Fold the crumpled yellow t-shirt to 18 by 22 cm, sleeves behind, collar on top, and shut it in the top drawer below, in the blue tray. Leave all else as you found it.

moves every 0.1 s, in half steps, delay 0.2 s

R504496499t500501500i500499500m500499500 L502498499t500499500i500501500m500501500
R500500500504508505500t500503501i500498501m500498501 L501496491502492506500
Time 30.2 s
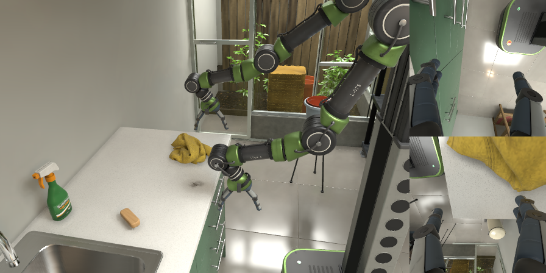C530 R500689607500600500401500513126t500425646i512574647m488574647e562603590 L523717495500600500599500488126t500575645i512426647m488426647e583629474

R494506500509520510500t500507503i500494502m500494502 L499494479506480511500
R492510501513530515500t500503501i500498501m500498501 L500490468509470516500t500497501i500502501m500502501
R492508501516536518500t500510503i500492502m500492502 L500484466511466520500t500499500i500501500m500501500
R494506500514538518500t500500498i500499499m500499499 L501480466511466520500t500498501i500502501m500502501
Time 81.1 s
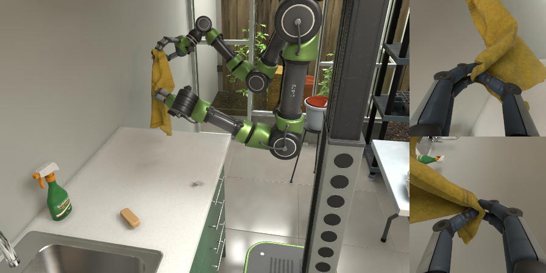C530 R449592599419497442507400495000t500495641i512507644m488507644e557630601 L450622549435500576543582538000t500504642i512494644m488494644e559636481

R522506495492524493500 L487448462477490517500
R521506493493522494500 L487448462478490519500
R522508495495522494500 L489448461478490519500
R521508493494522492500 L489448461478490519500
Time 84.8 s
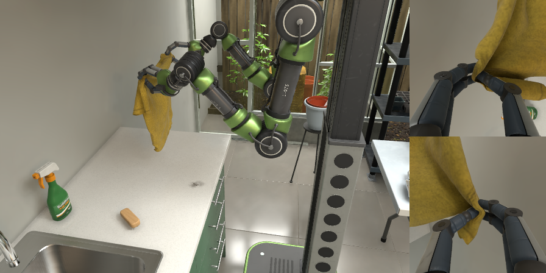C530 R458597597402504480495400508000t500495641i512507644m488507644e573635591 L442596529421503562508600505000t500504642i512494644m488494644e548635482

R504538498e500538500 L502538499e498538501
R504554498e504548498 L504554498e504548500
R502560499e505552498 L504560498e506552499
R502558499e504552498 L504558498e504552500
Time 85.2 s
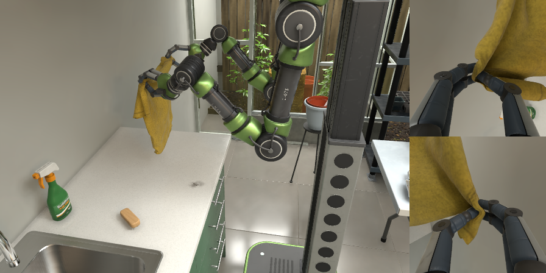C530 R458601597402504480495400508000t500495641i512507644m488507644e573638591 L442601529421503562508600505000t500504642i512494644m488494644e548638482

R504552498e500552500 L503552501e500552500
R504550498e500552500 L503550501e498552501
R503550501e498552501 L503550501e496552500
R503544501e493552503 L502544499e492552501
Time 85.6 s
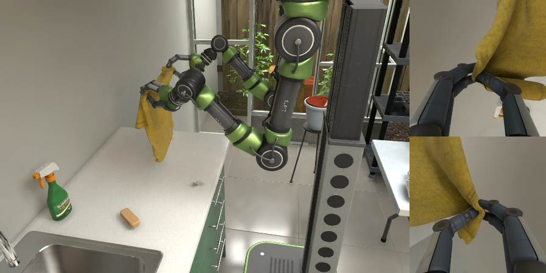C530 R458611597402504480495400508000t500495641i512507644m488507644e574648591 L442611529421503562508600505000t500504642i512494644m488494644e549648482

R503532501e488544503 L502532499e486544502
hold
hold
hold
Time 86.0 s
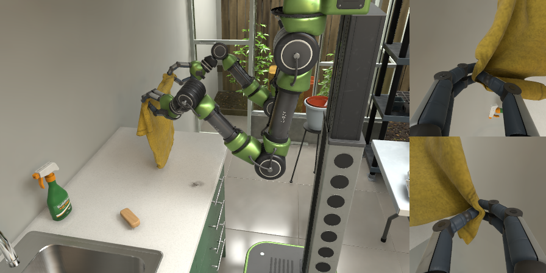C530 R458619597402504480495400508000t500495641i512507644m488507644e574657591 L442619529421503562508600505000t500504642i512494644m488494644e548657482

R504498498
hold
hold
hold
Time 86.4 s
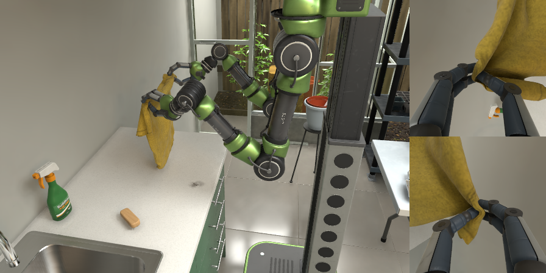C530 R458619597402504480495400508000t500495641i512507644m488507644e573658591 L442619529421503562508600505000t500504642i512494644m488494644e547658482

hold
hold
L504498498
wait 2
R508502499499500503500 L508500499501500502500
R516504497498502505500 L516500497504498505500
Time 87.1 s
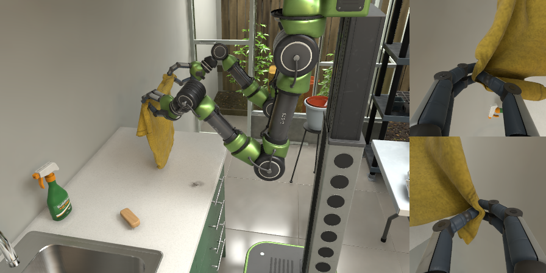C530 R458619597402504480495400508000t500495641i512507644m488507644e573658591 L442619529421503562508600505000t500504642i512494644m488494644e548658482

R527508497496504506500 L526500495507496506500
R534510493495506509500 L534500493509496509500
R541512493496506511500 L539502493509496511500
R542512492497506512500 L542502492509494511500
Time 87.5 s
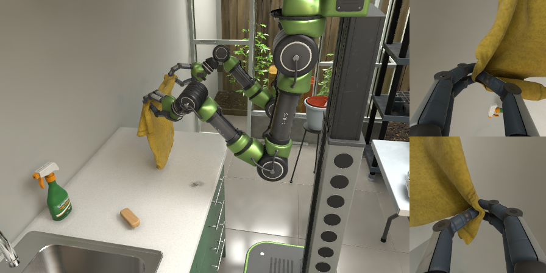C530 R460620597402501481497400509000t500495641i512507644m488507644e577658590 L444619528421501561506600507000t500504642i512494644m488494644e551658482

R545514493495506513500 L544502491512494512500
R547516492493508514500 L547502492513492514500
R549518491493508514500 L549504491515492513500
R551518492493508514500 L551502492515492513500
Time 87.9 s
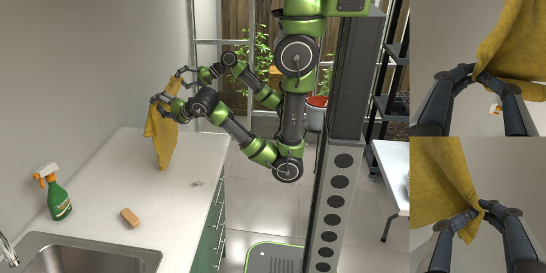C530 R467622596401494484504401511000t500495641i512507644m488507644e589659587 L451619527419492558500599513000t500504642i512494644m488494644e564659480

R553518491494508516500 L553502491516492515500
R555518490494508516500 L555504490514492516500
R555518490492510517500 L554504489514492516500
R554518489492510517500 L555504490514492516500
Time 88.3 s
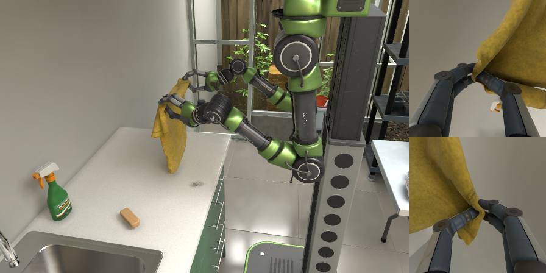C530 R475625594402485490513402515000t500495641i512507644m488507644e606656582 L459620525417481553491597522000t500504642i512494644m488494644e580657476

R555520490492508517500 L552504489516492515500
R552520489494508516500 L552504489516492515500
R551520492493508514500 L550504490516494515500
R549518491493508514500 L549504493513494514500
